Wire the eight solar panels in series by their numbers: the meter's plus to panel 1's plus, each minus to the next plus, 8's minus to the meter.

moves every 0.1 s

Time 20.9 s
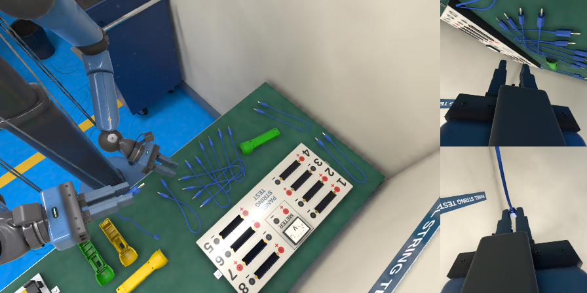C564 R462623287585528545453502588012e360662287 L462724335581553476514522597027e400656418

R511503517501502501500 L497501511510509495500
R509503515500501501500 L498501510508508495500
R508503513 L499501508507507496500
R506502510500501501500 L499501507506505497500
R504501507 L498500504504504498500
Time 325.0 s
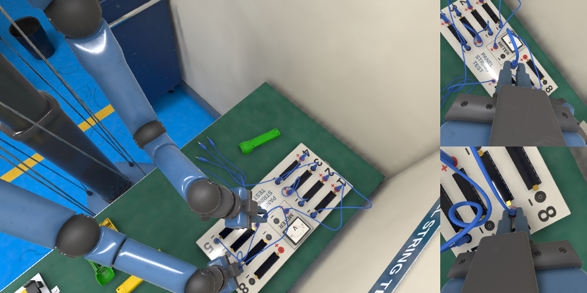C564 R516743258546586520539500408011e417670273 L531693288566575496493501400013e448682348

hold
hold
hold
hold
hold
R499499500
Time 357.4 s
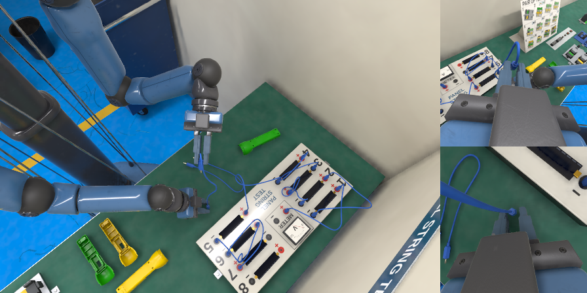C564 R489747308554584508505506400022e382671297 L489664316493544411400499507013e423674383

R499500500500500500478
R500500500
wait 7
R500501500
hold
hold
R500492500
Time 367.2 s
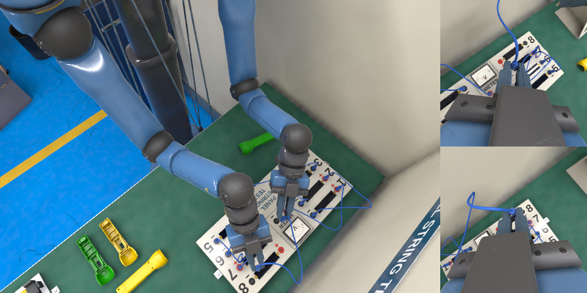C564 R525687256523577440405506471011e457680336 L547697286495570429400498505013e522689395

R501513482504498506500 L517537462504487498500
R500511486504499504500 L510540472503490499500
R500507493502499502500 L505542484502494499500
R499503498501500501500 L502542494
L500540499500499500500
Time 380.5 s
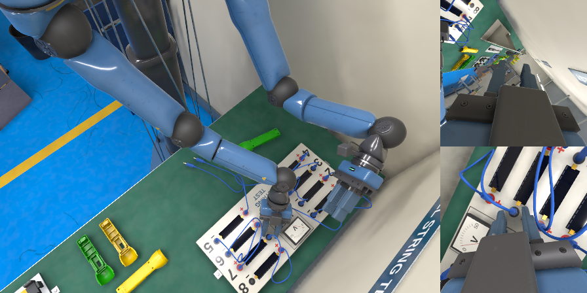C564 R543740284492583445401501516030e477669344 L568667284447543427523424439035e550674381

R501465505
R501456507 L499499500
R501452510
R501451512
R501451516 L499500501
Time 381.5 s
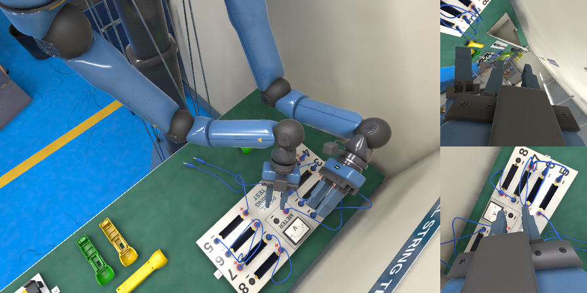C564 R539696298496584446401506516030e470677351 L557672289442544432523428434035e544679385

R462489502502501493500 L446525526507508503500
R460493501502500492500 L447527528507509501500
R458499501502499491500 L447528529508509498500
R457503501501498491500 L447528530509510496500
R457506502500498492500 L447528530510511494500
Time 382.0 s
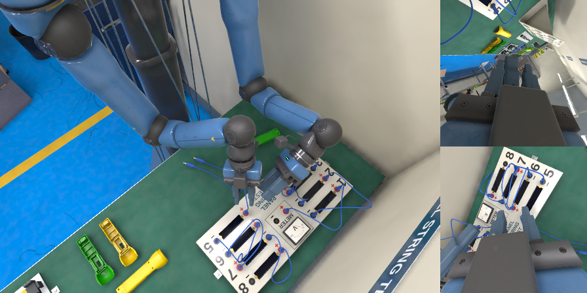C564 R517693299511585449404522515030e449688355 L528687305433554449510439422035e528688396

R457510504499497493500 L448528530511511493500
R458514506498496495500 L448527530512510493500
R458516507497496498500 L448526531513509493500
R458519508496497500500 L450526532513508493500
R457523508495497503500 L452527534514507494500
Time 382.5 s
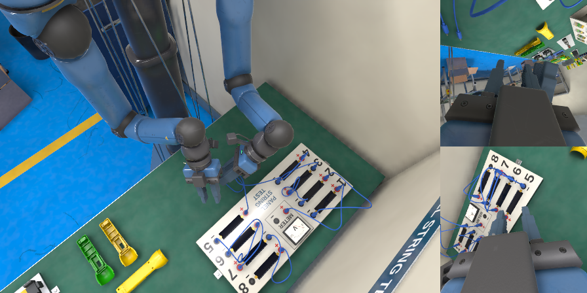C564 R493701302521582446405529507030e420694366 L499702322435572475488458410035e516692406

R455526508495497506500 L456530536515507495500
R454529507495497508500 L461534536516507496500
R453532505496497510500 L471541536516508498500
R452535504497498512500 L480547536516509500500
R454537504500500512500 L490551535515509503500
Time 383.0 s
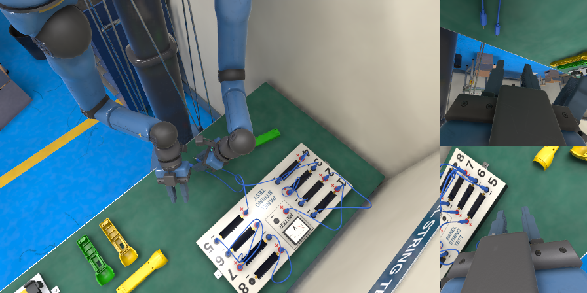C564 R470716306513580441401516500030e395690382 L481721340438579504474484405035e511694416

R457536504502501510500 L498551533513509505500
R465530504503502508500 L503543528510508507500
R474523504503502506500 L504532522507506508500
R484515503502502503500 L503520514504503505500
R492507502501501501500 L502510507502501502500
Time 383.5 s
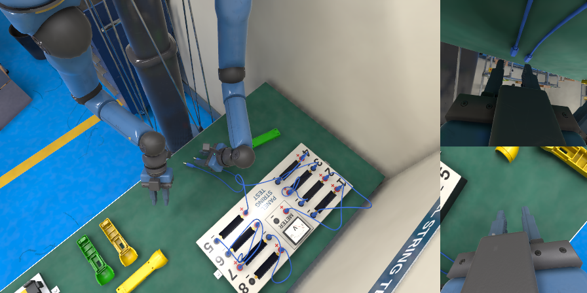C564 R450733308499583445400501503030e389686392 L481744356432568528461500408035e511694418

hold
hold
R500500500 L500500500
L500500500
L500501500500500500490
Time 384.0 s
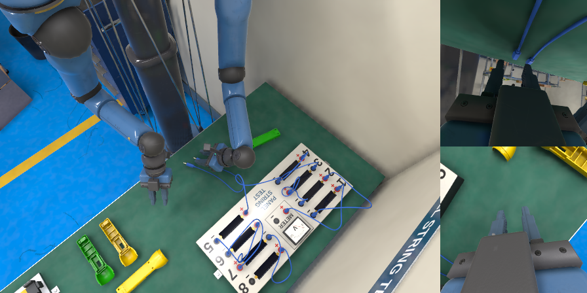C564 R449733308499583445400500503030e389686392 L481745357432567529461500408035e511694418

L499507500
L499513499
L499513499500500501500
L500508500
L500504500
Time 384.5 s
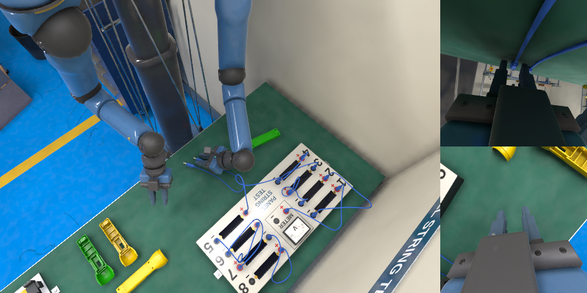C564 R449733308499583445400500503030e389686392 L480751356431566529461500408025e511694417

hold
hold
L500500501500500499476
hold
L500500500
hold
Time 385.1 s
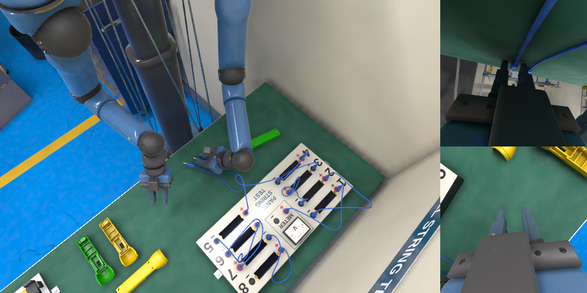C564 R449733308499583445400500503030e389686392 L480751356432567529461500408014e511694417

hold
hold
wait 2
L500492497500499501500
L500483491501497502500
L501473478502491504500
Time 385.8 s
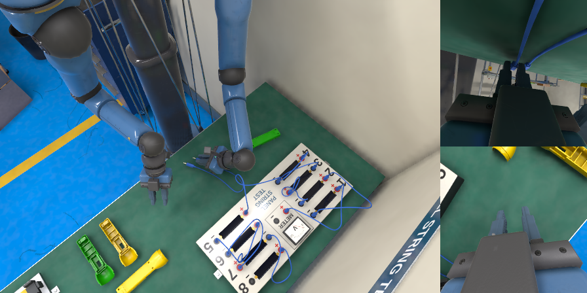C564 R449733308499583445400500503030e389686392 L480747355430566528463500407013e512694416

L503466466502485505500
L503462462499487500500
L501460464495491494500
L498456466494491493500
L497453468495489496500
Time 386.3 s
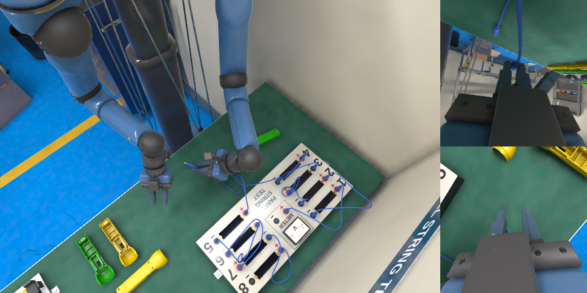C564 R449733308499583445400500503030e389686392 L481726335428569509484497401013e513693409

L498451469498487500500
L498451471500486504500
L497449472499486506500
L496449472498487506500
L494449475498488506500
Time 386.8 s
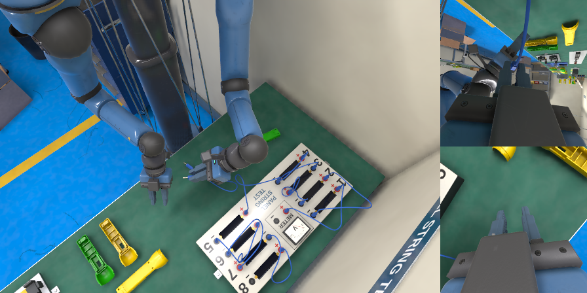C564 R449733308499583445400500503030e389686392 L480701321425566491507494400013e514691399

L492450478498489506500
L492453480497490506500
L492455482497491506500
L491457485498492506500
L491459487498493507500
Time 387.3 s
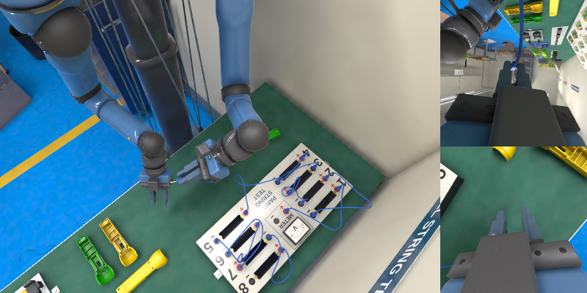C564 R449733308499583445400500503030e389686392 L475672309422556472528492404013e514687389

L492462488498494507500
L493466490499494506500
L494472492500495506500
L495476493500496505500
L495478494500496505500
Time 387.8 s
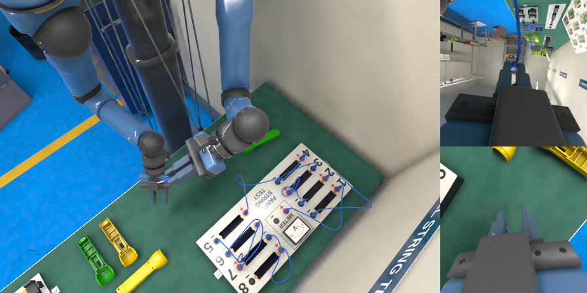C564 R449733308499583445400500503030e389686392 L471655303419546463539495408013e514684382

L495478494500496505500
L495479494500496505500
L496479495500496505500
L497482496500497504500
L497486497500498503500
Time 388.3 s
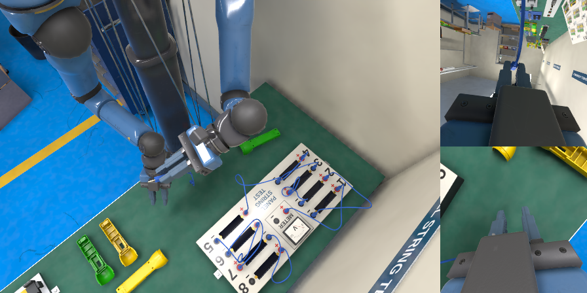C564 R449733308499583445400500503030e389686392 L469644300418539458546499411013e513682377

L498491499500499502500
L499495500
L500498500500500501500
hold
hold
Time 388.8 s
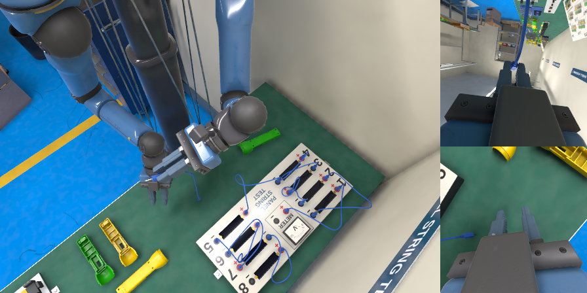C564 R449733308499583445400500503030e389686392 L468641300418537457547500411013e513681376

L500500500
hold
hold
R509503506502498501500
R521507512503496503500
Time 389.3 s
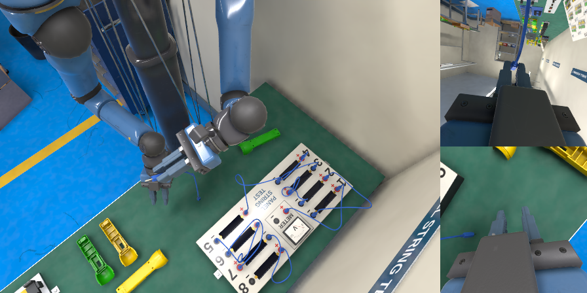C564 R451734309499584446400500502030e389686391 L468641300418537457547500412013e513681376

R532510517505494504500
R539513522506492504500
R541513525506491504500
R540513525506491504500
R534511521506492503500
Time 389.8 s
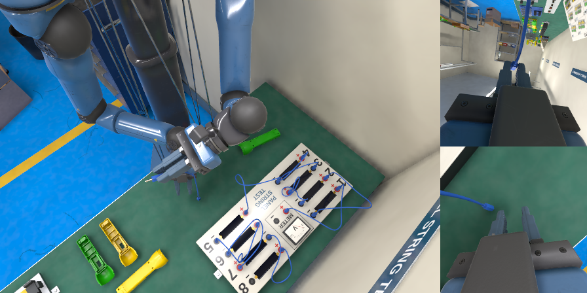C564 R471741321499589454401492487030e396691375 L468641300418537457547500412013e513681376

R526508517505494503500
R517505511503497502500
R509502505502498501500
R503501502
hold
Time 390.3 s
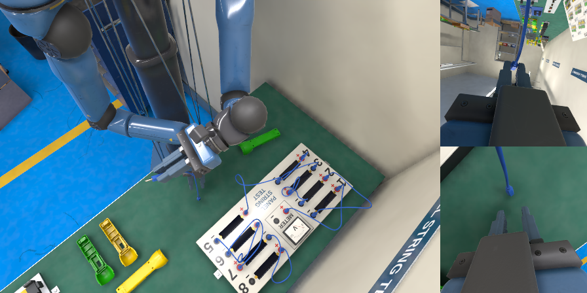C564 R480743326499591459403490480030e403693372 L468641300418537457547500412013e513681376

hold
hold
R501501498499501500500
R502502496499502499500
R503504489
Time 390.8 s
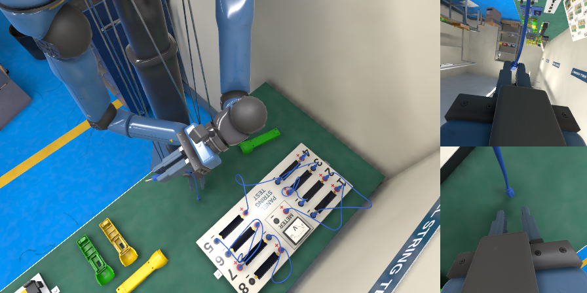C564 R480744325499591458402490482030e403693372 L468641300418537457547500412013e513681376

R503505483500500500492
R503505482
R503504486
R502502491
R501500495
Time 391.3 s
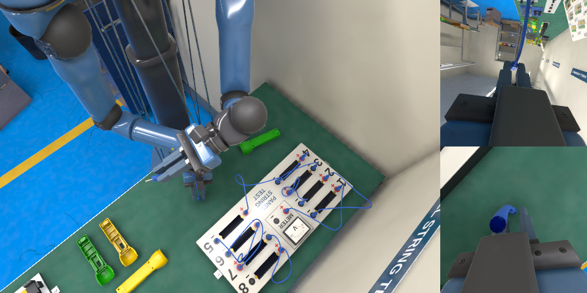C564 R481746317499591458402490482022e408693372 L468641300418537457547500412013e513681376

hold
R500500500
R500500500500500500478
hold
hold
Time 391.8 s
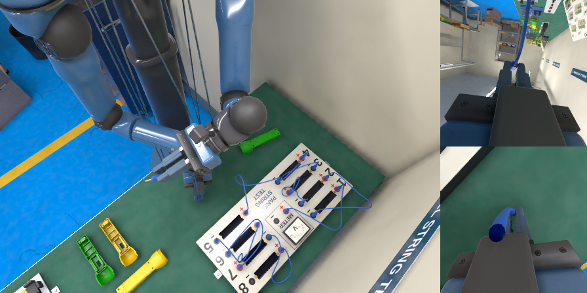C564 R481746317499591458402490482011e408694372 L468641300418537457547500412013e513681376

hold
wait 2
R498491499 L507504504
R497481496 L517510509500500499500
R497471495499498500500 L526515513499500498500
R498462495499496500500 L532518514496500496500
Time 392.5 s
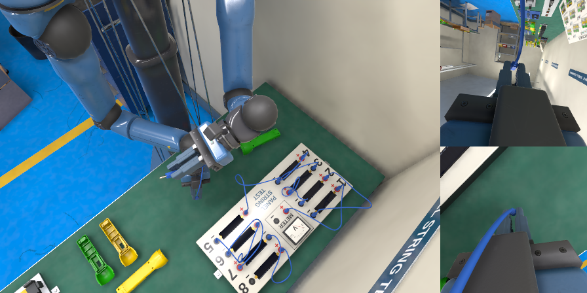C564 R480736315500591458403490479011e408693372 L477646304419538456547498412013e516683381

R499454497498491500500 L535520512490500491500
R502448499498485499500 L536520508485500486500
R509445497499482497500 L537521505481500480500
R518445492501482496500 L538521503479501476500
R526449484503483495500 L539521502480502474500
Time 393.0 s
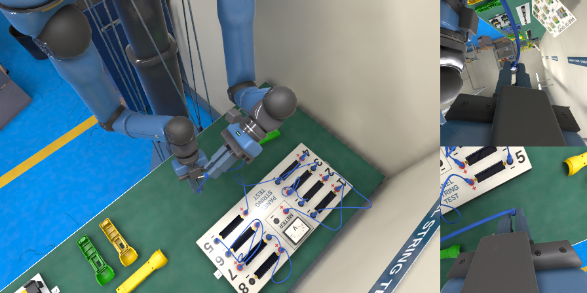C564 R485707312517590460412495452011e412694371 L497658307433547443537454419013e520688392

R533453476503483494500 L539521502482502473500
R538458469501480493500 L541522502483502471500
R540463464498477492500 L542521503484504469500
R541468461495475491500 L543522504486505467500
R541471461492474490500 L542523505488506466500
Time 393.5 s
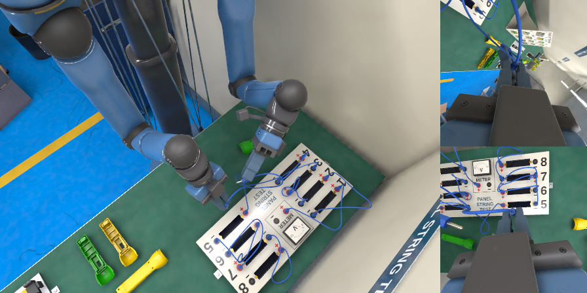C564 R507687293545585471440504420011e436691352 L521670309459559430494422438013e521691401

R535477468492479492500 L535518505492506471500
R526485476494486495500 L526513504495504479500
R515492487497492498500 L514507502498502489500
L504502501500501496500
hold
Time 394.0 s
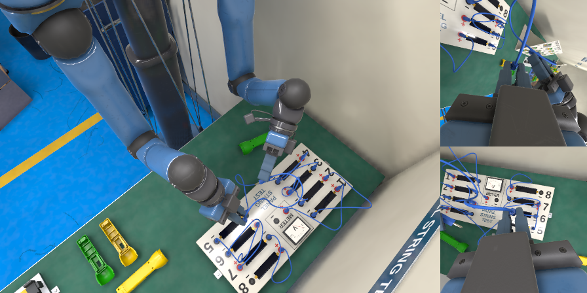C564 R516681284555580475457501410011e443687342 L530675310471563428470423444013e520692405

hold
hold
R500500500
hold
B501497504
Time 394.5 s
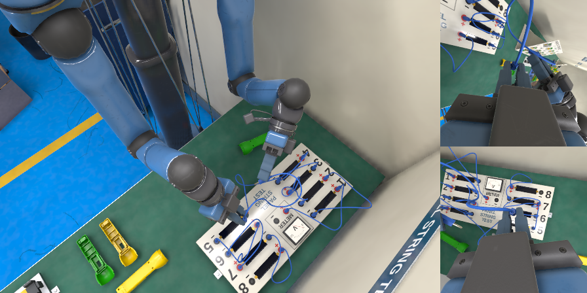C564 R516681285555580475457501410011e443687342 L530675310471563428470423444013e520692405

B502486513
B504470526
B506457537
B508450544
B508450544
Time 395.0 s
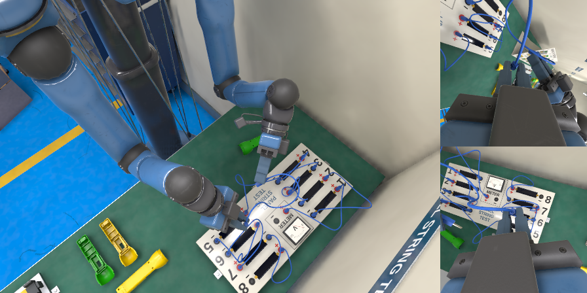C564 R516681280558580482468501405011e437687330 L527675307480563425477423441013e508692401

B508455540
B506466531
B503480520
hold
hold
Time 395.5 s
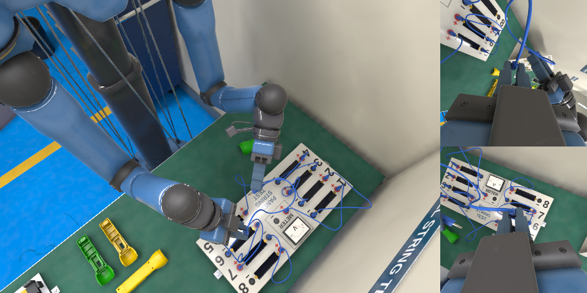C564 R517681276559580487476501403011e433687318 L525675304487564424482423439013e496692395

hold
hold
hold
hold
hold
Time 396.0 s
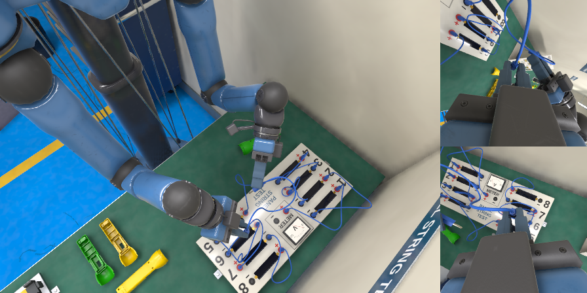C564 R517681277559580487476501403011e434687319 L525675305486564424482423439013e497692396

hold
hold
hold
hold
hold
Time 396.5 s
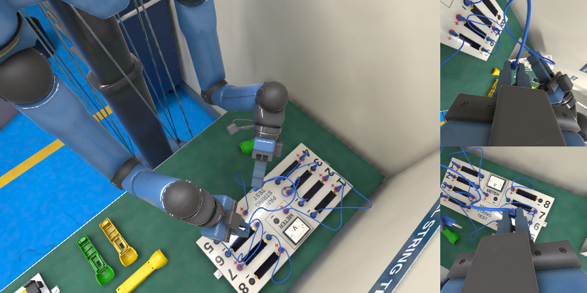C564 R517681277559580486476501403011e433687319 L526675305486563424482423439013e497692395

R503504487498494501500 L507509496500504491500
R507509474496486502500 L517519494500509480500
R509518462496480503500 L525528492502514471500
R508527455496477503500 L530534490504517464500
R504535454498478503500 L531536489505519463500
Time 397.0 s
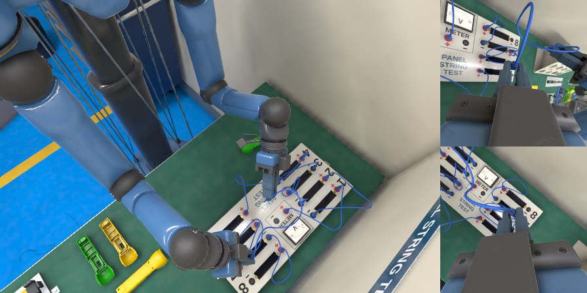C564 R521691259557582501508495400011e437683309 L537689301501569428436445447013e496692396

R500541458500480503500 L529536490507520464500
R496544464502483502500 L526535493508519466500
R495545470503486501500 L523535495509518470500
R497543481503490500500 L517536496508514478500
R500539491502494500500 L512536497505510485500
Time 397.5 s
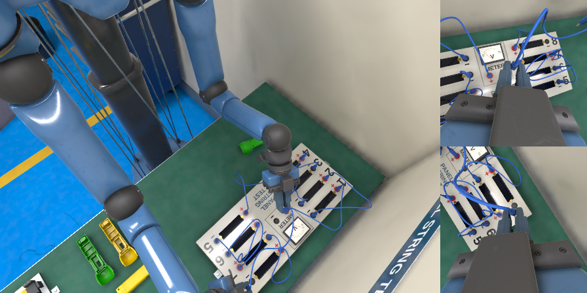C564 R520715243553583520535500406011e439675295 L550709297517574435405495469013e495692396

R505535500 L506538499503505492500
R508531506 L501538501501501497500
R509530509 L499538501
R509528509 L499538501
R508524507 L500532500
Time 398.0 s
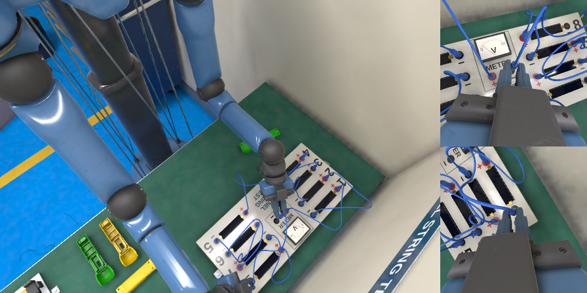C564 R524732247552583520536501407011e441674295 L550730297519574436404500472013e493693399

R507518505 L500525500
R504511503 L500516501
R502505502 L499507501
L499502501
R500500501
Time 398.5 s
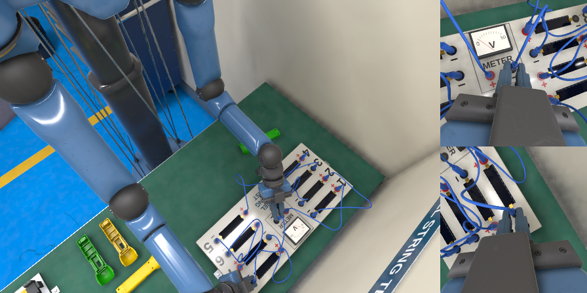C564 R526736248552583520536500407011e443674295 L550736297519574436404500472013e492693399

hold
hold
hold
hold
R499499499 L500499499
hold
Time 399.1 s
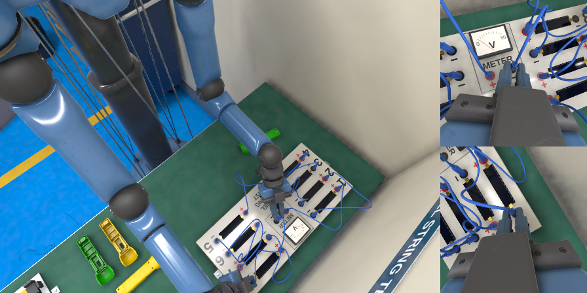C564 R526736248552583520536500407011e443674295 L551736297519574436404500472013e492693399

hold
hold
R500504500 L499504500498501498500
R500507500 L499507500496501497500
R500507500 L499507501
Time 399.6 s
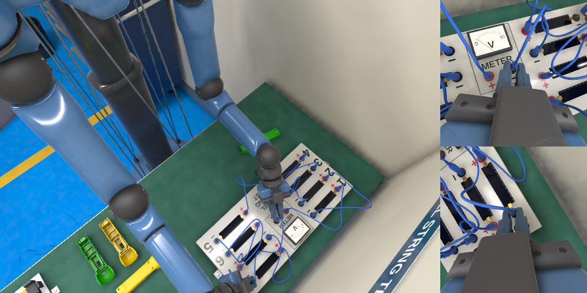C564 R526738247552583520536500407011e443673294 L550738297520572433404501473013e492693400

R500507500 L499506500
R500507500 L499507500
R499507500 L500506500
L500504500
L500504500
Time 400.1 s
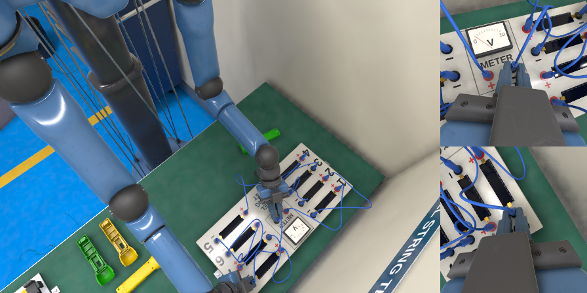C564 R526741247553582520536500407011e444672294 L550740297520571432404501473013e491693401

R500503500
hold
hold
R500506500499499501500 L499506500
R499511500 L499511500
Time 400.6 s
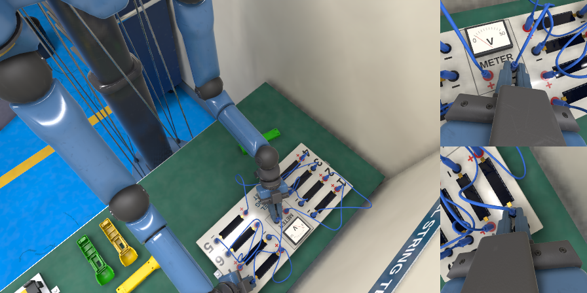C564 R526741247552583520536500407011e444672293 L550741297520571432404501472013e491693401

R500512500 L500512501502500501500
R500513501 L500512501
L499513501
R499511501
R499510500 L498511501
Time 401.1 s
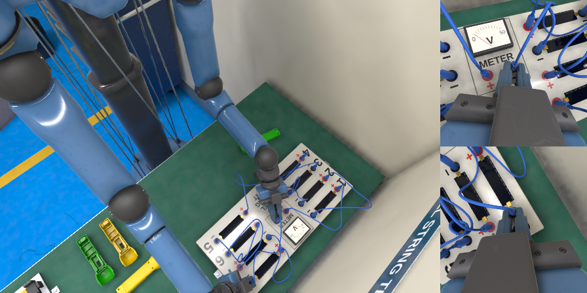C564 R526743247553582520537499407011e445671293 L550742297521570432404502472013e492693401

L498510500
hold
R500509500 L499508501
R500505500 L499504501
R500500500500501501500 L499500501501501501500
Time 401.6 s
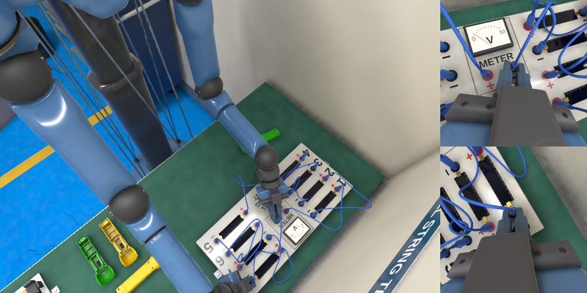C564 R526743247553582521537500407011e445671292 L550743297521571433404501472013e492693400

hold
R500499500
L499499500
hold
R500499500500500500516 L499499500500500500515
